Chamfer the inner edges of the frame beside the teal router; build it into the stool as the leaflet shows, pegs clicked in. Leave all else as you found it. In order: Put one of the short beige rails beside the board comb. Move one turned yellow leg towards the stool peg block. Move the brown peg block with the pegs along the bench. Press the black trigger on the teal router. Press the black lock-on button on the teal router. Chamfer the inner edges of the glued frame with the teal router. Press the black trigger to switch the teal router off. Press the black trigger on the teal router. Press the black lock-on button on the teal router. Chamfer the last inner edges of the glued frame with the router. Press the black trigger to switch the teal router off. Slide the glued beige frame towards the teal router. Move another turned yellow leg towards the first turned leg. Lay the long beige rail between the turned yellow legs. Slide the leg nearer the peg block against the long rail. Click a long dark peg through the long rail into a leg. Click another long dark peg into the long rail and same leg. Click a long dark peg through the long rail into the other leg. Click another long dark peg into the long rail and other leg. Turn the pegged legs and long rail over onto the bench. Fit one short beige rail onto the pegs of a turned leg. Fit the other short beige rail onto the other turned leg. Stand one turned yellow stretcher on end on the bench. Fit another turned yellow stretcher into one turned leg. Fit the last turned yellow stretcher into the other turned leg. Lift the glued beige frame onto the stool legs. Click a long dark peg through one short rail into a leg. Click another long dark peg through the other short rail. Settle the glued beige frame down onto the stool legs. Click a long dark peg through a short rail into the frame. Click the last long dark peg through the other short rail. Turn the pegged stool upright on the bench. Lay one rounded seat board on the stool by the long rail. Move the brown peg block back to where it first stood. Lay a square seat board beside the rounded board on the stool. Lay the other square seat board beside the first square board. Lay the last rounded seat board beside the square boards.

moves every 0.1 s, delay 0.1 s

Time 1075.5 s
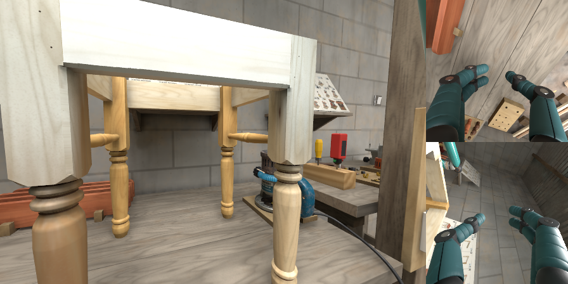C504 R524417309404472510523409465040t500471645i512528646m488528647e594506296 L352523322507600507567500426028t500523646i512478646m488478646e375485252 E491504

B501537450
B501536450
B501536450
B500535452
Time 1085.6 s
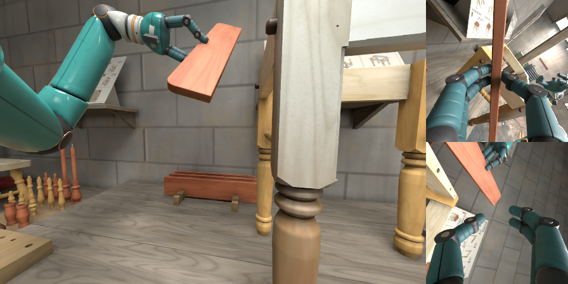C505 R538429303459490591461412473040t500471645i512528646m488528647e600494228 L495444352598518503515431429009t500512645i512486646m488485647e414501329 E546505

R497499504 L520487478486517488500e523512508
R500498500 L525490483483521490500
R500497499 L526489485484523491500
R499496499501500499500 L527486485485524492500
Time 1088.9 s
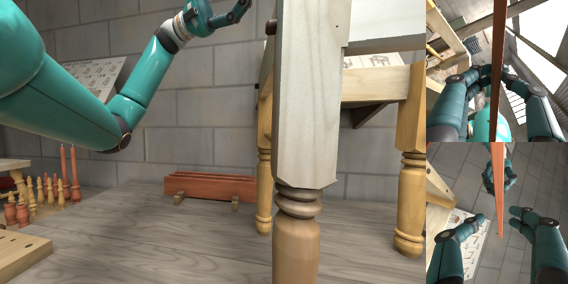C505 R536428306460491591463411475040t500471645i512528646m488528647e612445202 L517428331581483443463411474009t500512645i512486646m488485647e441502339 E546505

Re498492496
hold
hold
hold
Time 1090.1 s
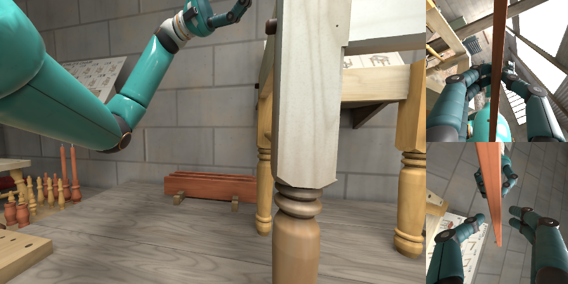C505 R530425317460489591465410473040t500471645i512528646m488528647e607440212 L517428331581483443463411474009t500512645i512486646m488485647e441502339 E546505

R499500504
R499500501
hold
hold
Rt500503500i500496500m500496500
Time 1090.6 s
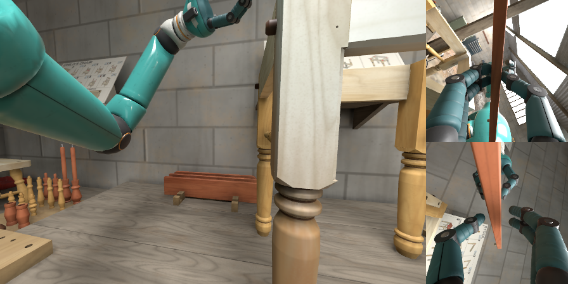C505 R529425319460489591465410473040t500471645i512528646m488528647e606440214 L517428331581483443463411474009t500512645i512486646m488485647e441502339 E546505

Rt500504500i500495500m500495500
Rm500495500
Rt500504500i500495500m500495500
Rt500504500i500495500m500495500
Rt500504500i500495500m500495500
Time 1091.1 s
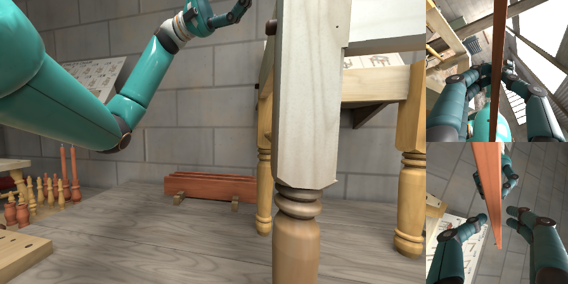C505 R529425319460489591465410473031t500475645i512523646m488523647e606440214 L517428331581483443463411474009t500512645i512486646m488485647e441502339 E546505

Rt500504501i500495500m500495500
Rt500504501i500495500m500495500
Rt500504500i500495500m500495500
Rt500506500i500495500m500495500
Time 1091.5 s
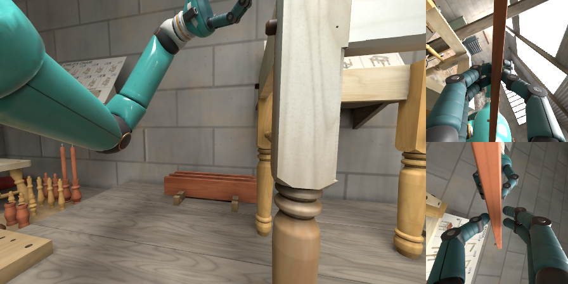C505 R529425319460489591465410473020t500480646i512517647m488517647e606440214 L517428331581483443463411474009t500512645i512486646m488485647e441502339 E546505

Rt500506500i500495500m500495500
Rt500501500i500495500m500494500
Rt500506497i500495498m500495498
Rt500518491i500487494m500487494
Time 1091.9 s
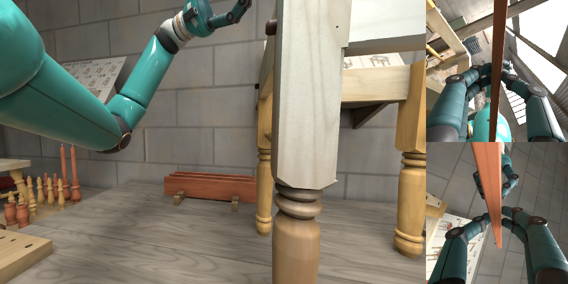C505 R529425319460489591465410473013t500483646i512513647m488513648e606440214 L517428331581483443463411474009t500512645i512486646m488485647e441502339 E546505

Rt500529484i500480489m500480489
Rt500530483i500478489m500478489
Rm500478489
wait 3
Lt500486494i500514495m500514495
Lt500499500i500501500m500501500
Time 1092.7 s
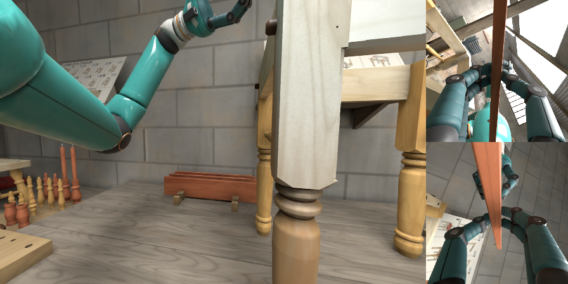C505 R529425319460489591465410473010t500485645i512512646m488512646e606440214 L517428331581483443463411474009t500512645i512486646m488485647e441502339 E546505

Lt500501500i500499500m500499500
Lt500502500i500498500m500497500
Lt500503499i500497499m500497499
Lt500509499i500493499m500493499
Lt500514500i500487499m500488499
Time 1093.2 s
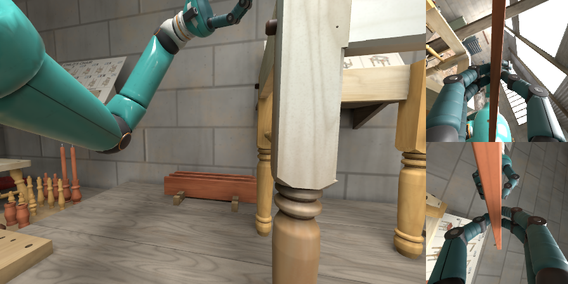C505 R529425319460489591465410473010t500485645i512512646m488512646e606440214 L517428331581483443463411474016t500515645i512482647m488481647e441502339 E546505

Li500486499m500488499
Li500494500m500494500
Li500500501m500499500
Lm500502500
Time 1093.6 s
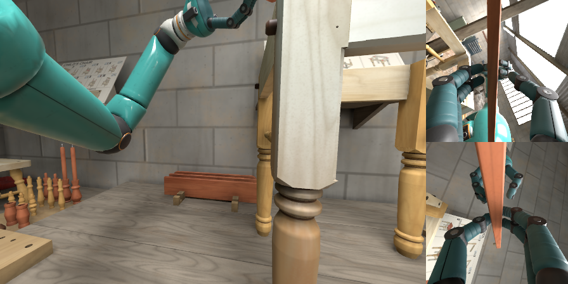C505 R529426319460489591464410474010t500485645i512512646m488512646e606440214 L517428331581483443463411474041t500528645i512469646m488470646e442502339 E546505

hold
hold
hold
L495501503
L487503509
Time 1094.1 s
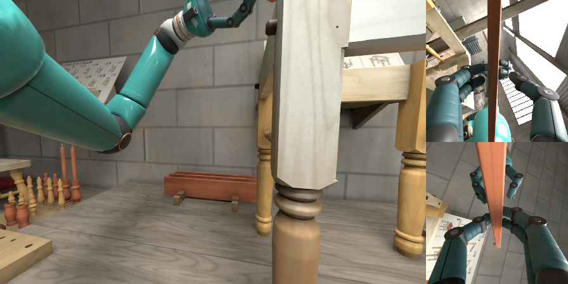C505 R529425319460489591464410474010t500485645i512512646m488512646e606440214 L517428331581483443463411474040t500529645i512471647m488472646e442502339 E546505

L480505514
L477505516
L480504514
L484503511
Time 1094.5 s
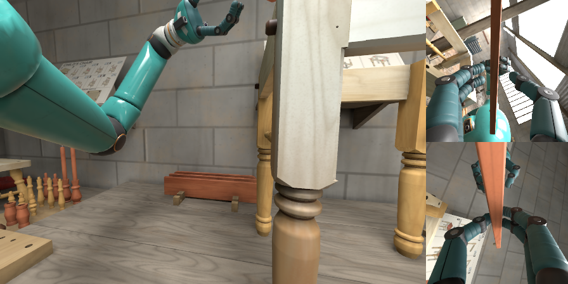C505 R529425319460489591464410474010t500485645i512512646m488512646e606440214 L509430337581483443463411474040t500529645i512471647m488472646e438503338 E546505

L490502507
hold
L499500500
hold
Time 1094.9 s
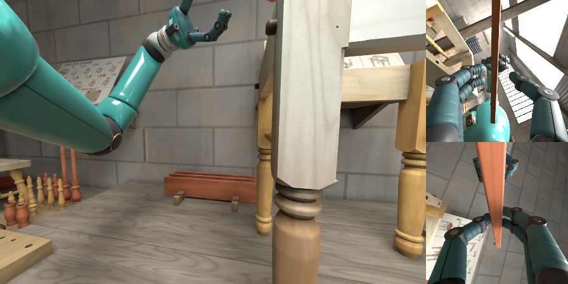C505 R529425319460489591464410474010t500485645i512512646m488512646e606440214 L505431340581483443463411474040t500529645i512471647m488472646e437503337 E546505

Rt500528485i500478489m500477488
R505500502500503501500 L502499501503499500500
R515502506498510503500 L505496503508498501500
R525504510497517506500 L508493506514496503500
R533505513496522508500 L511490508519494504500
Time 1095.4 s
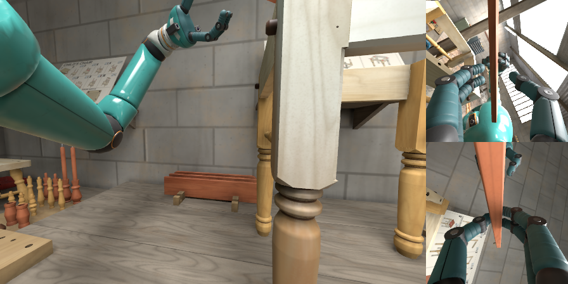C505 R532426320467490594465409477010t500485645i512512646m488512646e606440214 L506430341581487443464412469040t500529645i512471647m488472646e437501338 E546505

R537505516495525509500e491492510 L512489508521494504500
R538505517494526509500e487487512 L512489508522494504500
R538505517494526509500e485490516 L512490508522493504500
R538505517494526509500e483492519 L513490508522493504500
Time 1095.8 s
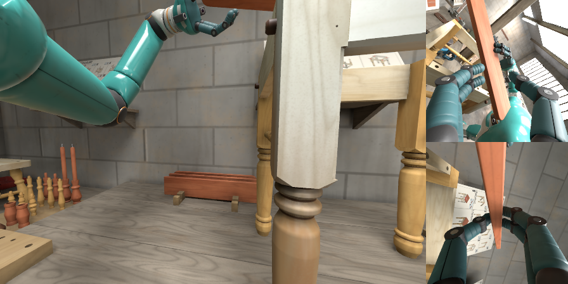C505 R549429327503496600472404497010t500485645i512512646m488512646e602437219 L511426344586509450473425440040t500529645i512471647m488472646e438485342 E546505

R538505517494526508500e481492520 L513491507523493503500
R539505517495526508500e478494523 L512492507523493503500
R537505517495526509500e475495525 L511495506522493504500
R534506517495526508500e473498526 L511497505521493504500
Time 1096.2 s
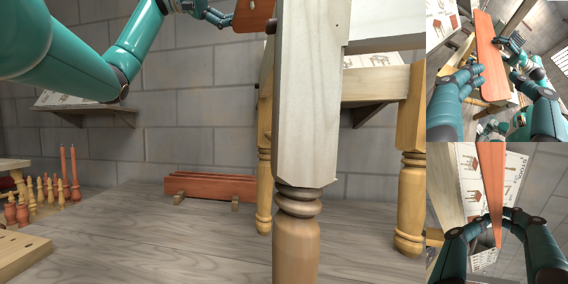C505 R567432335541508591488402515010t500485645i512512646m488512646e594434228 L517422348589529466484449415040t500529645i512471647m488472646e439472344 E546505

R528508514495522507500e475500523 L512500504520494503500
R520512510497515505500 L514505504517495503500
R513514506499508502500 L516510503514496503500
R508516503 L516516502511497502500
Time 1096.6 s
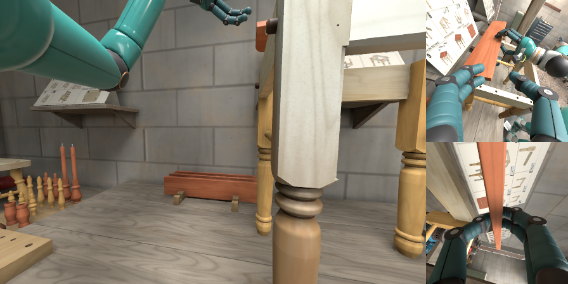C505 R580437341565521573505403524010t500485645i512512646m488512646e584434237 L522423351590542484494476403040t500529645i512471647m488472646e440465343 E546505

R504518502 L517522501510497501500
R501520501500500500500 L516525501510497501500
R499518500 L513524500509497501500
R500514500 L510520499507497501500
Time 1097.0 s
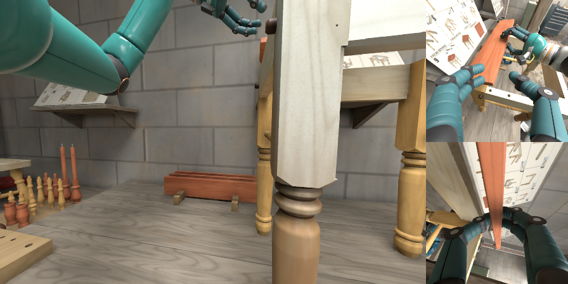C505 R582445342567522571506403524010t500485645i512512646m488512646e585438239 L529432352589546496499493400040t500529645i512471647m488472646e439469343 E546505

R500508500 L507513499504498501500
L503505500502500501500
hold
R500500499
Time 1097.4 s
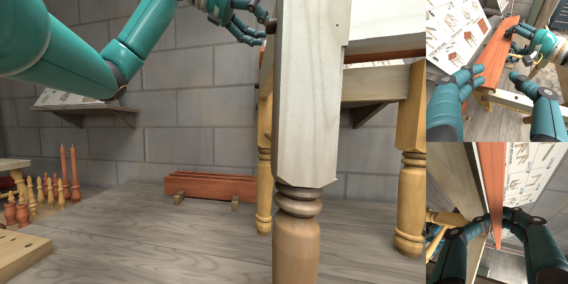C505 R582449342567522571506403524010t500485645i512512646m488512646e586440239 L533438352588547502502500400040t500529645i512471647m488472646e438471343 E546505

Re500498499
hold
hold
E492499
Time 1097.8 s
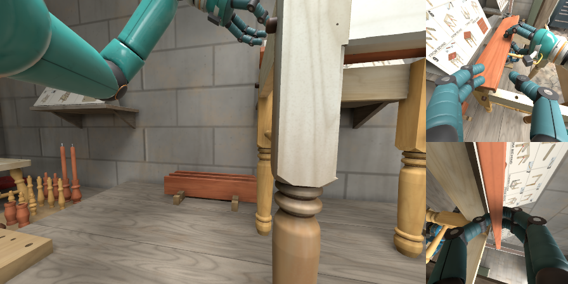C505 R582449342567522571506403524010t500485645i512512646m488512646e586440239 L533438352588547501502500400040t500529645i512471647m488472646e438471343 E546505

E469497
E436494
E404490
E381487
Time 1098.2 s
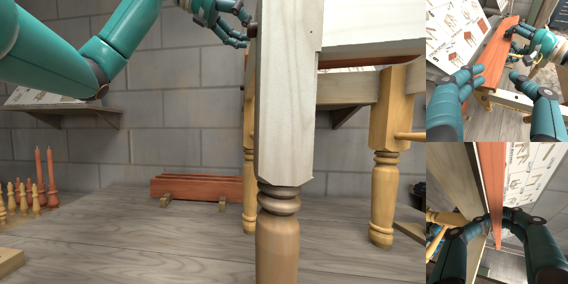C505 R568450350558522578503403525010t500485645i512512646m488512646e584440249 L518438355587547512513500401040t500529645i512471647m488472646e425471335 E539505

E372486
E379487
E403490
E438494
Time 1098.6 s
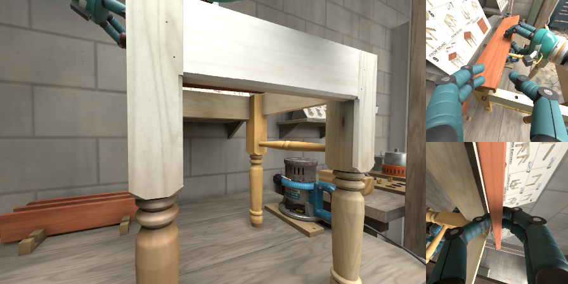C501 R496451367511522597490403523010t500485645i512512646m488512646e561441287 L450440345570547554561500421040t500529645i512471647m488472646e380473282 E509501

hold
hold
hold
hold
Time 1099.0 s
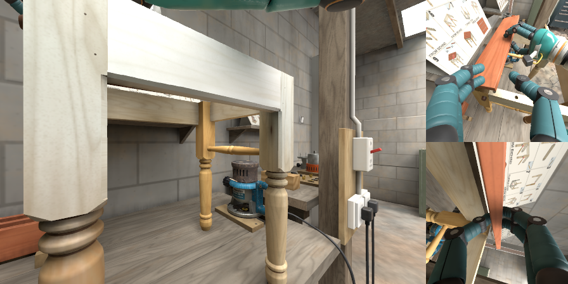C500 R467451363490522597485403520010t500485645i512512646m488512646e546442298 L426440332557547568577500436040t500529645i512471647m488472646e371473255 E497500

hold
hold
R497503499501499501500
R494506499501498502500
R492508499501498502500t500527486
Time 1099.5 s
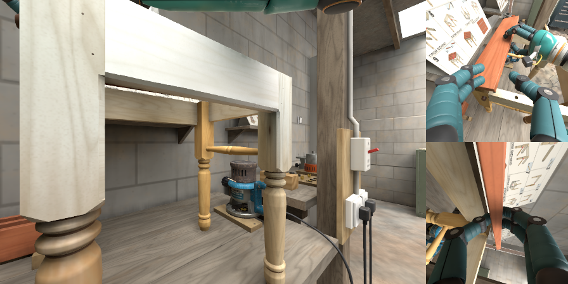C500 R465452363489521597486403519010t500485645i512512646m488512646e546442299 L426440332556547568577500436040t500529645i512471647m488472646e371473255 E496500

R493507499501498502500
R496504499
hold
hold
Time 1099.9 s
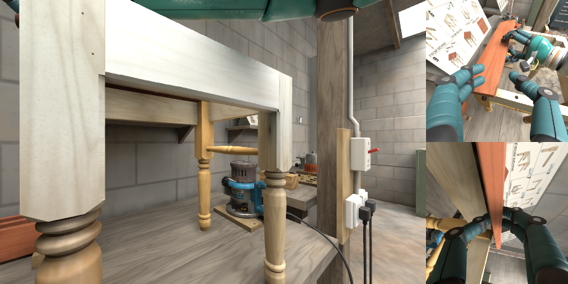C500 R463455362486520597488403519010t500485645i512512646m488512646e545445299 L426440332556547568577500436040t500529645i512471647m488472646e371473255 E496500

hold
hold
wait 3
R501502499
R501505498500499500500
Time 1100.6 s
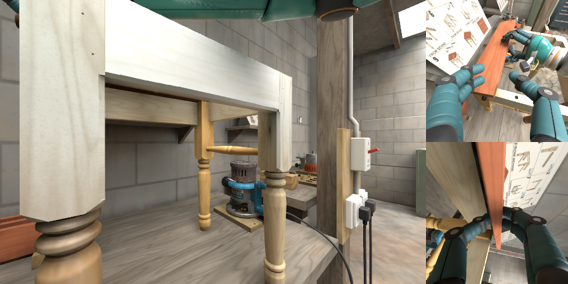C500 R463455362486520597488403519010t500485645i512512646m488512646e545445299 L426440332556547568577500436040t500529645i512471647m488472646e371473255 E496500

R501505498
R500504499
R500504500
R500505500
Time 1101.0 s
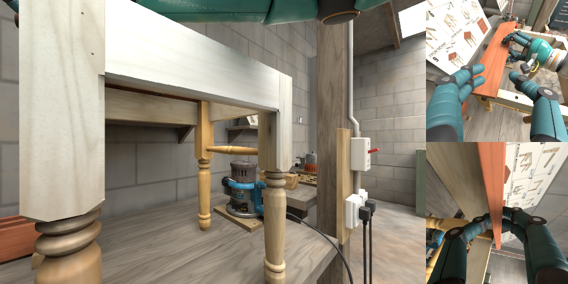C500 R463457362485520597487403518010t500485645i512512646m488512646e546446300 L426440332556547568577500436040t500529645i512471647m488472646e371473255 E496500

R500505499
R500506499e500499500
R500507499
R501508499
